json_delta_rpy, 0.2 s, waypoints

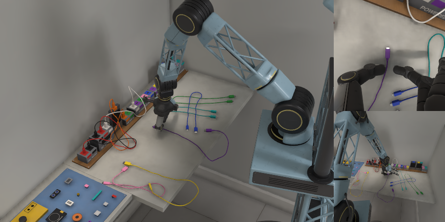R 637 -247 850, 11 -12 -99, -5 -99 12, 18, tips 0 -21 158, 30 124 157, 0 19 160, -30 125 157. Base. Camera 116 1435 2290, 22 -76 -61, -96 -27 -2

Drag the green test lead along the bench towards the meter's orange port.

{"arm": {"position": {"x": -7.9, "y": -13.2, "z": 20.2}, "rotation": {"roll": 0.0, "pitch": 0.1, "yaw": 0.0}, "grip": 0.07, "thumb": {"thumb_x": 0.0, "thumb_y": 2.6, "thumb_z": -0.5}, "index": {"index_x": 0.0, "index_y": -0.2, "index_z": 0.3}, "middle": {"middle_x": 0.0, "middle_y": -3.6, "middle_z": -1.0}, "ring": {"ring_x": 0.0, "ring_y": -0.5, "ring_z": 0.0}}, "base": {"forward": 0.1, "left": 0.0, "turn_left": 0.0}}
